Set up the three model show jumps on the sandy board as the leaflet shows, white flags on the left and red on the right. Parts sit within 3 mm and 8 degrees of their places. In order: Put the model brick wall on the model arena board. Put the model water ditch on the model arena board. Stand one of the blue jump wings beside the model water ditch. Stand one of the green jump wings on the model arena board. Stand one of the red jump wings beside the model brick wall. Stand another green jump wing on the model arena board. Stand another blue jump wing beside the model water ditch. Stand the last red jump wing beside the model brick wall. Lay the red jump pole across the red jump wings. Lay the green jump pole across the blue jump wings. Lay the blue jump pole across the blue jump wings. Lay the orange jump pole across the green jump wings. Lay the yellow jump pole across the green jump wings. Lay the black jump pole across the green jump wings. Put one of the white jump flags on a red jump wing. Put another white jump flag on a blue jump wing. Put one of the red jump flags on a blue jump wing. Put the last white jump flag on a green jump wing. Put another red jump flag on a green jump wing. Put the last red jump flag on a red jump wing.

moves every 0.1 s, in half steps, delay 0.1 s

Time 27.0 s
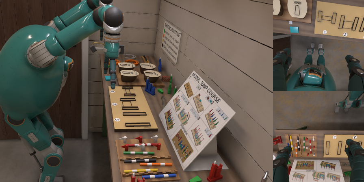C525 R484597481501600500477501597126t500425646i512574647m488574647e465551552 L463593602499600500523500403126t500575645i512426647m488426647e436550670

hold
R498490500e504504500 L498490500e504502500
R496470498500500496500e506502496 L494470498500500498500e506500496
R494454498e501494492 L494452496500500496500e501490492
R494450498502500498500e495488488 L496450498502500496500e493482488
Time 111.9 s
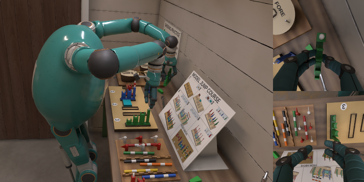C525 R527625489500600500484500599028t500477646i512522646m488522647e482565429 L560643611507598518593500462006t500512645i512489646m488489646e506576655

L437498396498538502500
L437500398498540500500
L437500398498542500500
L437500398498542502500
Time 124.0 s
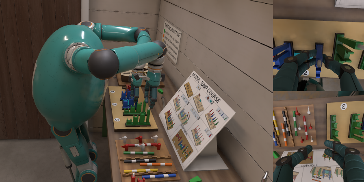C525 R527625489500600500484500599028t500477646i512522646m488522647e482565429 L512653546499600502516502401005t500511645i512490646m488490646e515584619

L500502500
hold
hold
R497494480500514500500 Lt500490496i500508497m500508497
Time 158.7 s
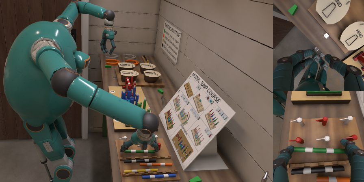C525 R519661458495585553599495517118t500432647i512562650m488572647e451585434 L462625660500600500581500441028t500523645i512478646m488478647e400563702

R469424553492474485500t500509502m500486503
R454452577489466481500
R448476594487458478500
R453488601487454478500
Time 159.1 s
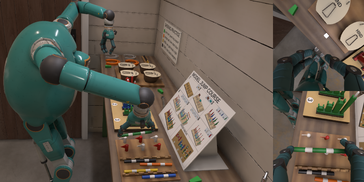C525 R512646469496589546593487535118t500431647i512561650m488571646e443573432 L462625660500600500581500441028t500523645i512478646m488478647e400563702

R462494604487452480500i500499499m500486503
R472494607485450480500
R481494610485448482500
R491494610484446484500e570534523
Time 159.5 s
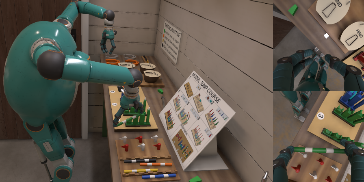C525 R503644491497594533571479567117t500431647i512560649m488571646e443572433 L462625660500600500581500441028t500523645i512478646m488478647e400563702

R497494609484446484500t500511501i500499500m500484503e586536539
R497494609484446486500
R495494610484446488500
R491498610485448492500
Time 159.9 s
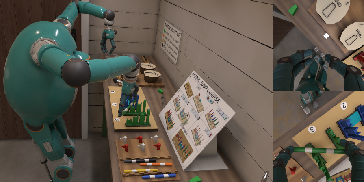C525 R502643515498598520535482592117t500432646i512559649m488571646e461580441 L462625660500600500581500441028t500523645i512478646m488478647e400563701

R487494611485450492500
R483494611485452494500
R480496606487458496500e576506613
R479502596490466497500
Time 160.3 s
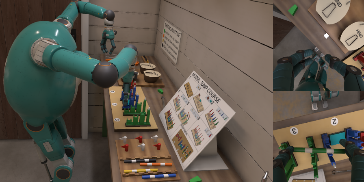C525 R499642539499600507496493600116t500432645i512559649m488571646e482587462 L462625660500600500581500441028t500523645i512478646m488478647e400563701

R482512573492476499500
R488520542496486499500
R494520517500494500500
R499512504500498500500
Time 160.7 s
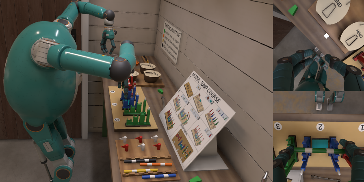C525 R495644555500600500477500597116t500432645i512559649m488571646e492588480 L462625660500600500581500441028t500523645i512478646m488478647e400564702

hold
Rt500510502m500483504
hold
hold
R504502499
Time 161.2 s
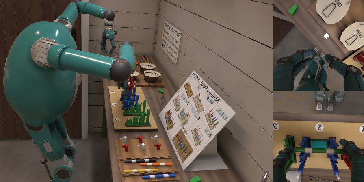C525 R495646555500600499476500597116t500432645i512559649m488571646e492589481 L462625660500600500581500441028t500523645i512478646m488478647e400564702

R504506499
R502508500500498500500
R500510500
R500510500
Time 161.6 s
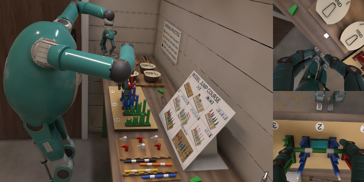C525 R496647555499600500475500597116t500432645i512559649m488571646e492590480 L462625660500600500581500441028t500523645i512478646m488478647e400564702

R500510500
R500512500
R500512500
R500510500
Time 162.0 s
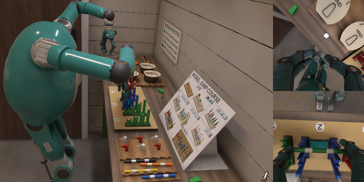C525 R496649555500600499475500597116t500432645i512559649m488571646e492591480 L462625660500600500581500441028t500523645i512478646m488478647e400564702

R500508500
hold
hold
Rt500509502m500482504
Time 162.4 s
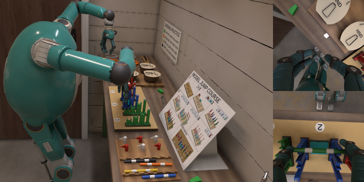C525 R496651555500600500475500597116t500432645i512559649m488571646e492592480 L462625660500600500581500441028t500523645i512478646m488478647e400564702

hold
Rt500505501m500491503
Rt500501500m500501500
Rt500499500i500502500m500502500
Rt500497500i500503500m500503500
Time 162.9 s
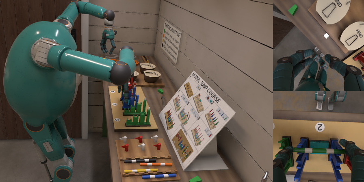C525 R496651555500600500475500597118t500431645i512559649m488573645e492592480 L462625660500600500581500441028t500523645i512478646m488478647e400564702

Rt500496500i500505500m500503500
Rt500494500i500508500
Rt500496500i500509499m500500501
Ri500508498
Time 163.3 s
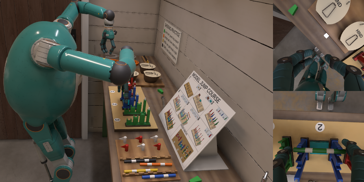C525 R496651555500600500475500597126t500425645i512566649m488576645e492592480 L462625660500600500581500441028t500523645i512478646m488478647e400564702

Ri500505498m500498501
Rt500501501i500504499
R500500502
R499498504
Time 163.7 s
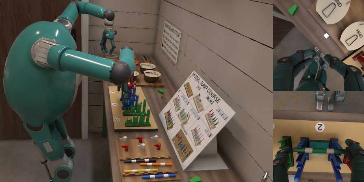C525 R496651555500600500475500597126t500424645i512573647m488574646e492592480 L462625660500600500581500441028t500523645i512478646m488478647e400564702

R498486498500502500500
R496466488500504500500
R493462461500510500500
R485478419498518500500
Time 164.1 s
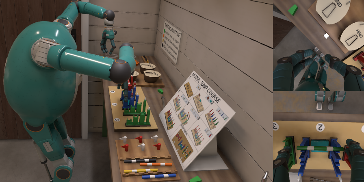C525 R495646554500600500477500597126t500425646i512574647m488574646e492590480 L462625660500600500581500441028t500523645i512478646m488478647e400564702

R479494390496528501500i500500499
R478502382496534499500
R482506381496536499500
R490506382496538499500i500501500e414466407
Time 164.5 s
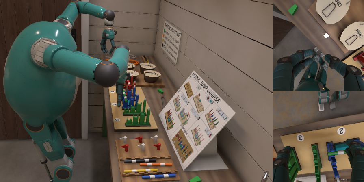C525 R491645530500600497499503600126t500425646i512573647m488574646e482586460 L462625660500600500581500441028t500523645i512478646m488478647e400564702

R500506383496540499500e410460418
R508508384496542499500
R516510383495544497500
R525504386495544495500
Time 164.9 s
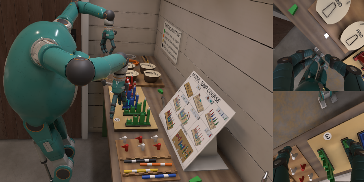C525 R491646504500600495531505595126t500425646i512574647m488574646e462578441 L462625660500600500581500441028t500523645i512478646m488478647e400563702

R529506387495546497500
R533508390495546497500
R541508391493544495500
R548506392493544493500
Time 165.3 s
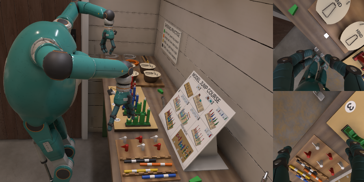C525 R498648479501600491562506578126t500425646i512574647m488574646e446571434 L462625660500600500581500441028t500523645i512478646m488478647e400563702

R552506396495544493500
R556506397495544493500
R563508400495542493500
R570508406497540492500
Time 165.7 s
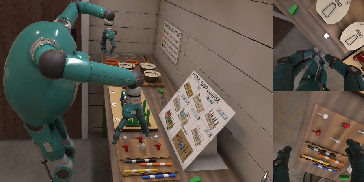C525 R511649456502599487585505553126t500425646i512574647m488574646e443571433 L462625660500600500581500441028t500523645i512478646m488478647e400563702

R576508409497538492500
R580508410495536493500e549530517
R578514419495532495500
R569520430497526494500
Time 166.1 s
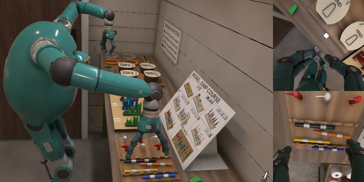C525 R527651435503599485596501526126t500425646i512574647m488574646e451577435 L462625660500600500581500441028t500523645i512478646m488478647e400563701

R551530446497520494500
R534532469497512496500
R516526488498506498500
R506512497
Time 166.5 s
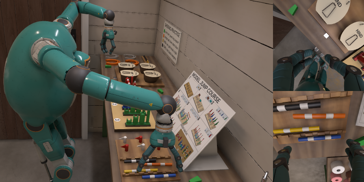C525 R537657425503599484599499513126t500425646i512574647m488574646e461585440 L462625660500600500581500441028t500523645i512478646m488478647e400563702

hold
hold
hold
R500518502500504498500
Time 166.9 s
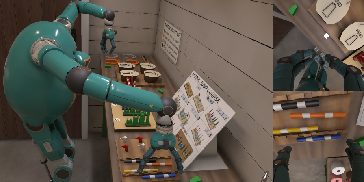C525 R537658425503599483599499513126t500425646i512574647m488574646e462586441 L462625660500600500581500441028t500523645i512478646m488478647e400563701

R501534504500508498500
R501534504500506500500
R502526500
R500516500
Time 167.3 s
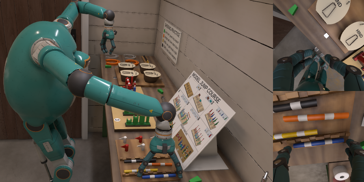C525 R538664426503598483600498509126t500425646i512574647m488574646e463588441 L462625660500600500581500441028t500523645i512478646m488478647e400563702

hold
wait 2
Rt500504500i500495500m500495500
Rt500510500i500489500m500494500
hold
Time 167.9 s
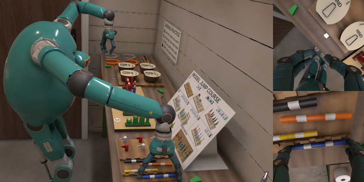C525 R538666426503598483600498509126t500426646i512573647m488573646e463589442 L462625660500600500581500441028t500523645i512478646m488478647e400563701

Rt500499500i500502500m500495500
Rt500501501i500496502m500499501
Rt500506503i500492503m500496502
Rt500512503i500488503m500493502
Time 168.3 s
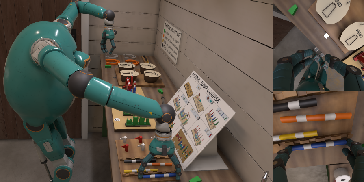C525 R538666426503598483600498509124t500428645i512572646m488566647e463589442 L462625660500600500581500441028t500523645i512478646m488478647e400563702

Rt500513503i500489502m500492502
R500496500i500488503m500494501
R498474502i500486503m500496500
R494454513500504500500i500485503
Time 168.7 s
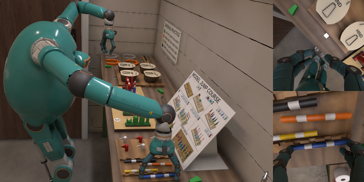C525 R538665426503598483600498509117t500432646i512572646m488560649e463589441 L462625660500600500581500441028t500523645i512478646m488478647e400563702

R476454548500514502500i500484504
R459464582503522506500
R451472600503530506500e483468490
R448480604501534506500e489474495
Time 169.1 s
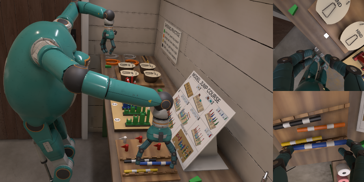C525 R533656436500599483600500500116t500432646i512572645m488557649e459583439 L462625660500600500581500441028t500523645i512478646m488478647e400563702

R446484606501536508500e498484500
R448484606501540508500
R450486606499542508500
R452484608499542508500
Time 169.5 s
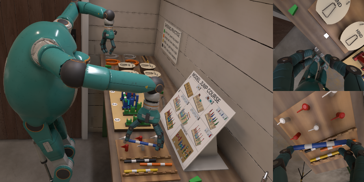C525 R521652458491598484596505472116t500432646i512572645m488557649e458579439 L462625660500600500581500441028t500523645i512478646m488478647e400564702

R452486606497544510500
R452486604495544511500
R454484605495544509500e538504529
R456484605493544509500
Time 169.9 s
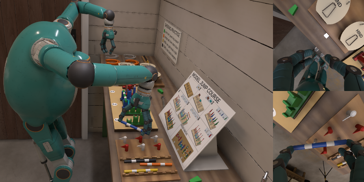C525 R509649482480597486582509443116t500432646i512572645m488557649e464581442 L462625660500600500581500441028t500523645i512478646m488478647e400564702

R460486606491544511500
R466486608489544512500
R475486610489544510500
R483484613489542510500
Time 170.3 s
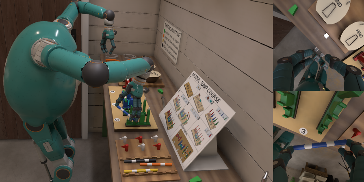C525 R500645505468594488558509419116t500432646i512572645m488557649e475583452 L462625660500600500581500441028t500523645i512478646m488478647e400564702

R496484616488540512500e560508585
R508486616487538510500e558504595
R518486617487534508500e551496604
R526488616489532508500e544486611
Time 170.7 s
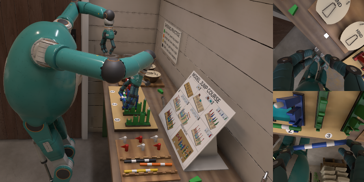C525 R499641531458590490531504405116t500432646i512572645m488557649e488585470 L462625660500600500581500441028t500523645i512478646m488478647e400564702

R529492605491526507500t500509502i500483504e533486606
R524500588491520505500e521484596
R516512558494514503500e511490565
R509518533
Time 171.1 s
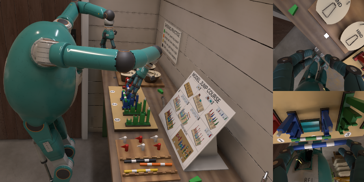C525 R504640554451587491512496401116t500431646i512571646m488557649e495582494 L462625660500600500581500441028t500523645i512478646m488478647e400563702

R504516512500502500500
hold
hold
hold
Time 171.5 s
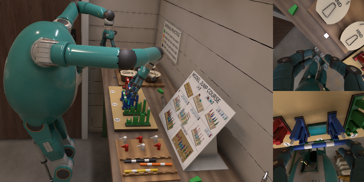C525 R505642558450586492509496400116t500431646i512571646m488557649e496583499 L462625660500600500581500441028t500523645i512478646m488478647e400563701

R500502500
R502502502502500500500
R502504502
R500508500
R500512500
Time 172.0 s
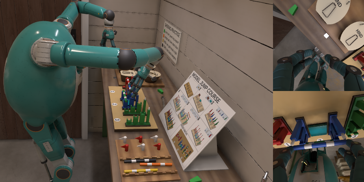C525 R505643558450587493508497400116t500431646i512571646m488557649e496583499 L462625660500600500581500441028t500523645i512478646m488478647e400563702

R500512500
R500510500
R500510500
R500510500
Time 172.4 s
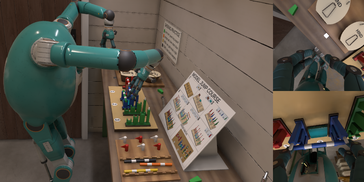C525 R505645558450586493508496400116t500431646i512571646m488557649e496584499 L462625660500600500581500441028t500523645i512478646m488478647e400563702

R500510500
R500508500
hold
hold
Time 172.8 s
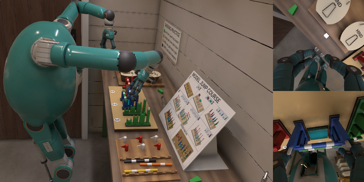C525 R505647558450587493508497400116t500431646i512571646m488557649e496586499 L462625660500600500581500441028t500523645i512478646m488478647e400563701

Rt500507501i500487503
Rt500502500i500496501
Rt500499500i500501500m500501500
Rt500498500i500502500m500503500
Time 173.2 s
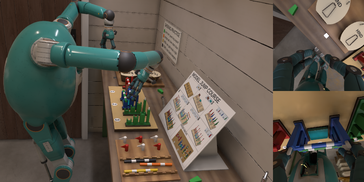C525 R505647558450587493508497400117t500431646i512571645m488557649e496586499 L462625660500600500581500441028t500523645i512478646m488478647e400563702

Rt500497500i500503500m500504500
Rt500496500i500504500m500505500
Rt500496500i500502501m500511499
Ri500500501m500511499
